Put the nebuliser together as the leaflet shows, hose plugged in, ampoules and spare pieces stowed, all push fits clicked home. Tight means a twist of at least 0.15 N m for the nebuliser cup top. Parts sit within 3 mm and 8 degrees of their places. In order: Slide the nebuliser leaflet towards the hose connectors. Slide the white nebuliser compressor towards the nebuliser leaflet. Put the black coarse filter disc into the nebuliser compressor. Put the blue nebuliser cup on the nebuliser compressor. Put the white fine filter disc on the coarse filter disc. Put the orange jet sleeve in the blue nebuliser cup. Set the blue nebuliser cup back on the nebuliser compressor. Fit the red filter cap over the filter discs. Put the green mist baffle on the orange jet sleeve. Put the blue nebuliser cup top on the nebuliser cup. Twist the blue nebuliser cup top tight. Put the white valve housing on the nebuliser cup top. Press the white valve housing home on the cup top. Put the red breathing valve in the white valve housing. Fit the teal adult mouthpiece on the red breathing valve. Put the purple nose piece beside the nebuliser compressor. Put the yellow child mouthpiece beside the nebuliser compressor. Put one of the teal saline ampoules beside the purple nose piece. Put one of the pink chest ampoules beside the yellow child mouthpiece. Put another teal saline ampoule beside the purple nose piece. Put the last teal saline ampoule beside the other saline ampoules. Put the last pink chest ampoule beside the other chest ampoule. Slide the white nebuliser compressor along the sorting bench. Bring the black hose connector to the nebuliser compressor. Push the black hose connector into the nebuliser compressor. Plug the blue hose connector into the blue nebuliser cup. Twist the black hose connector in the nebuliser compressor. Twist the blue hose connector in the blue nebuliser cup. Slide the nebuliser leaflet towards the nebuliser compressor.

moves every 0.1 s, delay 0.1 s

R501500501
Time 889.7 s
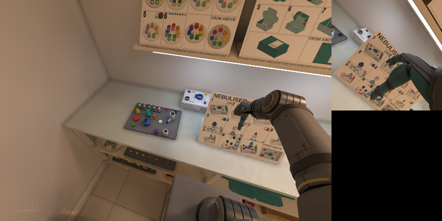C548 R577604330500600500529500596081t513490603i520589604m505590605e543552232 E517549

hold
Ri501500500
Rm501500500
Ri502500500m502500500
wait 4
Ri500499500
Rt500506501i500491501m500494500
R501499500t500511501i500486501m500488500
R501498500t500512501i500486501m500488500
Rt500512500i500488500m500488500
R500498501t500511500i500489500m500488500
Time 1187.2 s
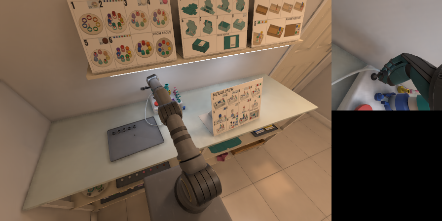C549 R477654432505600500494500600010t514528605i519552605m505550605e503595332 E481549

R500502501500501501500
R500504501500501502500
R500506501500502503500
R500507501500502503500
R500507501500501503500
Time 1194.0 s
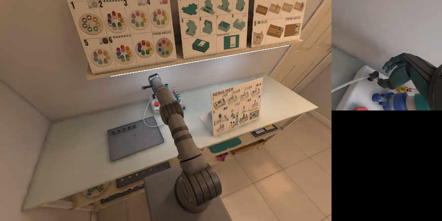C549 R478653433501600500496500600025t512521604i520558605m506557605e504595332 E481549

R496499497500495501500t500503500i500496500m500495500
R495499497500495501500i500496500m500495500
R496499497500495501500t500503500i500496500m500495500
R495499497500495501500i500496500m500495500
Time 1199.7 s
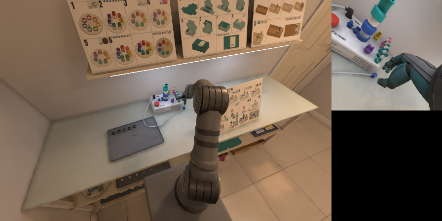C549 R533654409505600499497501600026t513520604i520559605m506559605e531564318 E481549

R505540514
R501532506
R500521502
hold
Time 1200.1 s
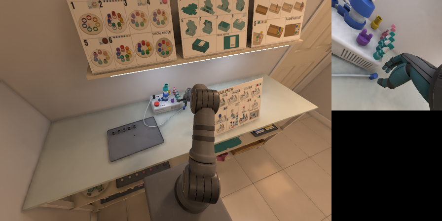C549 R536666415505600499501501600026t513520604i520559605m506559605e532574326 E481549

hold
hold
hold
hold
hold
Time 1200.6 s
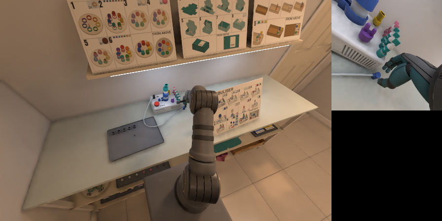C549 R536670416505600500501500600026t513520604i520559605m506559605e532576327 E481549

R500501501
R499503502500501499500
R498504502
R498505502
R498508502500501500500
R499512501
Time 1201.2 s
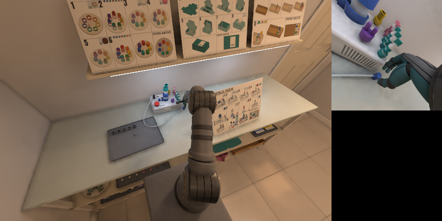C549 R536671416506600500502500600026t513520604i520559605m506559605e530576328 E481549

R500514500
R500513500
R500511500
R500509500
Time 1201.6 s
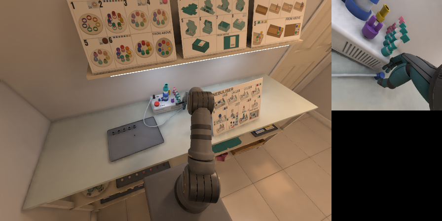C549 R536675417505600500503500600026t513520604i520559605m506559605e530579329 E481549

hold
hold
hold
hold
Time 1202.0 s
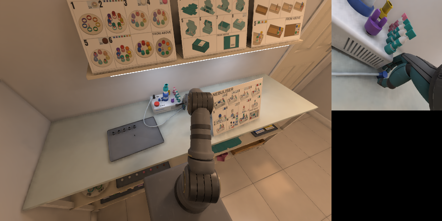C549 R536677417505600500503500600026t513520604i520559605m506559605e530580330 E481549

Rt500503500i500497500m500497500
Rt500505500i500495500m500495500
Ri500495500
Rt500504500i500495500m500495500
Rt500504500i500495500m500495500
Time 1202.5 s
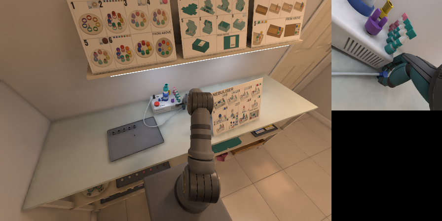C549 R536677417505600500503500600018t513524604i520555605m506555605e530580330 E481549

Rt500504500i500495500m500495500
Rt500499500m500495500
Rt500505499i500497499m500498499
Rt501514495i499494497m499495497
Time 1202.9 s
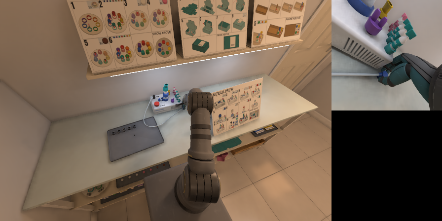C549 R536677417505600500503500600013t513525605i520550606m506550606e530580330 E481549

Rt502523491i498491496m499492495
R500498500t503523491i498490496m499491495
R501489499i498489496m499490495
R502477496
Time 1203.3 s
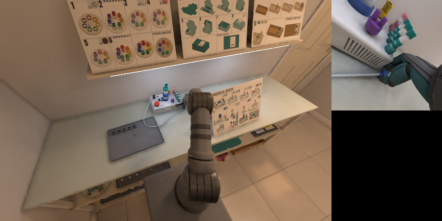C549 R536677417505600500503500600010t513528604i520550605m505550605e530580330 E481549

R503463486500502501500
R502454475500503502500
R493451464500505502500
R481453460500505502500
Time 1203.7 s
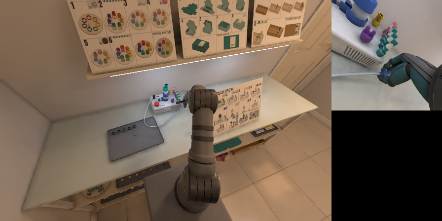C549 R536666412504600500505500600009t513528604i520550605m504550605e530573326 E481549

R464458461500504501500
R450464466499503500500
R440470473
R433476481499501499500
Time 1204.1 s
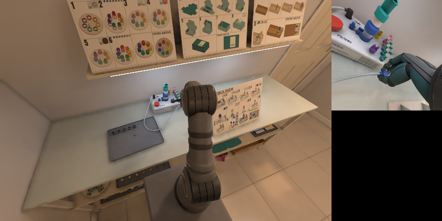C549 R527655402503600500509499600009t513528604i520550605m504550605e522560313 E481549

R430481491499499499500
R428485501500498498500
R431490516500496498500t500514495i498492497m501493497
R436494530500495499500
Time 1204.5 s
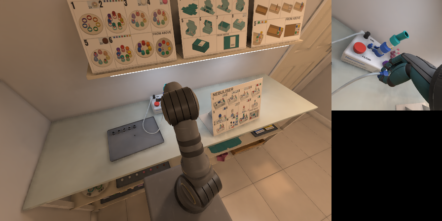C549 R504647398505600500508500600009t513528604i520550605m504550605e507558306 E481549

R448498544500494500500
R460501552500494500500t501516494i498490497m500492497
R476504553t502519493i498489496m500491496
R488507549500496501500t502521492i498488496m500490495
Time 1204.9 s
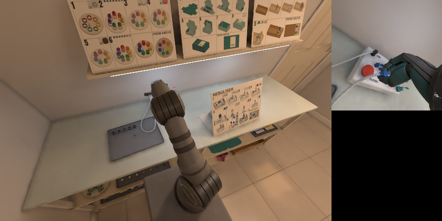C549 R487646411506600499502500600010t512528604i520550605m505551605e500566313 E481549

R498511538
R503514526t503521492
R504511514
hold
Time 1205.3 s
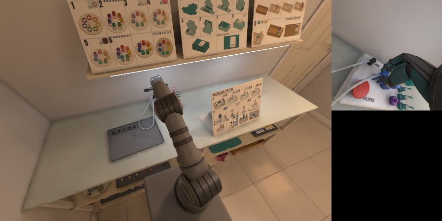C549 R486649422505600499500501600009t512528604i521549605m506551605e501577323 E481549

R501502502501500500500
hold
R501500500
hold
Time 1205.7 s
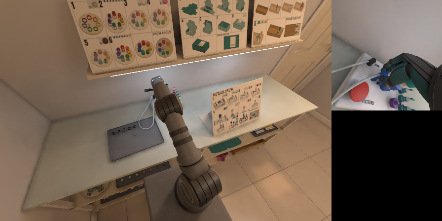C549 R486651423505600500500500600009t512528604i521549605m506551605e501579324 E481549

hold
R501502500501500501500
R502504500502500501500t505521491
R502506500503500502500
R502506500504500502500
R501507500
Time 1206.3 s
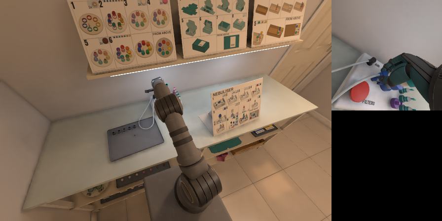C549 R486652423504600502500498600009t513528604i521550605m506551605e501579324 E481549

R501508500
R501510500
R501510500
R501508500
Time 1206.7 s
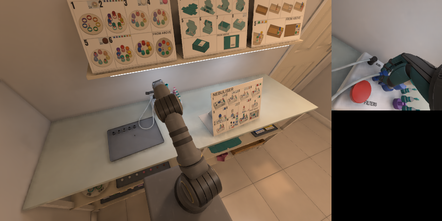C549 R486655423503600504500496600009t513528604i521550605m506551605e501579324 E481549

R501508500
hold
hold
hold
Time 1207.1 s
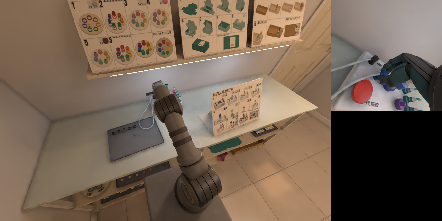C549 R486656424503600505500495600009t513528604i521550605m506550605e501580325 E481549

R501506500t504524490i496486494m498488494
R501508500t505527488i496485493m498487493
R501510500t505527487i497484493m499486493
R501511500i498484493
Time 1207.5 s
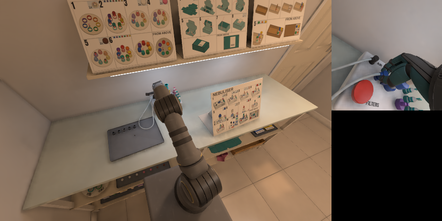C549 R486656424503600505500495600009t513528604i520550605m505550605e501580325 E481549

R501513500
R500514500
hold
R500512500t502528487i497486494
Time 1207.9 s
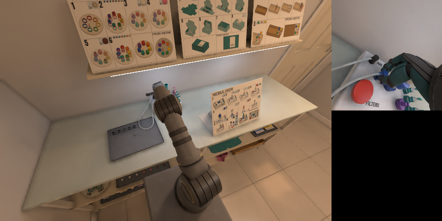C548 R486657424503600505500495600009t515528604i521550605m507550605e500580325 E481549

hold
hold
R500507500
R500504499
R500501499
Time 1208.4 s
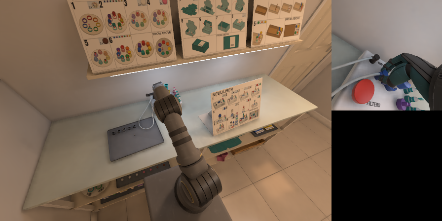C548 R486658424503600505500495600009t514528604i521549605m507550604e500581325 E481549

R500498499
hold
hold
hold
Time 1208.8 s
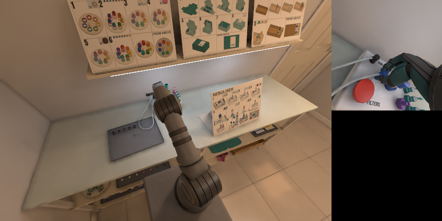C549 R487657423503600504500496600009t514528604i521549605m508550605e500580324 E481549

hold
hold
R500499501t502515495i498493498m498493497
R500498501t501500500i500499500m500499500
Rt500499500i500501500m500501500
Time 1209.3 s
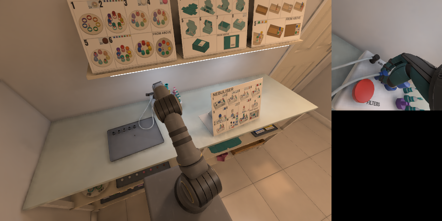C549 R486657423503600504500496600010t514528604i521550605m508550605e500580324 E481549

R501496500t500499500i500501500m501502500
R501489500t500499500i500502500m501503500
R500482500500498499500t500498500i500503500m501503500
R499482502500494497500t500492500i500509500m500509500
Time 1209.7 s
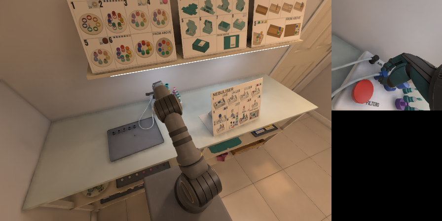C549 R486656423503600504500496600014t514525604i522552606m508553605e501580324 E481549

R498486504500488494500t499493500i499508500m498507500
R497493504500480490500t499495500
R496496502501474487500m498501500
R494497499502469486500
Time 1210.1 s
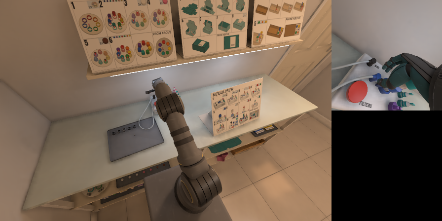C549 R486652424507600505492496600028t513519604i521559606m507560605e503578324 E481549

R492496498504466485500m499500500
R491495498505465486500
R490494499507464486500
R490495500508464487500
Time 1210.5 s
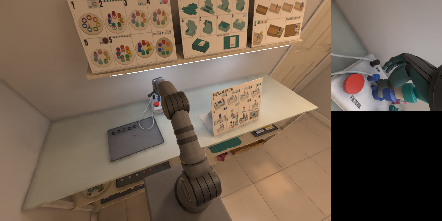C549 R484650424521597513455498589030t513518604i521560606m506560606e508577325 E481549

R488495503509464488500
R487496507509464490500
R486497510509465492500
R486499513508469494500
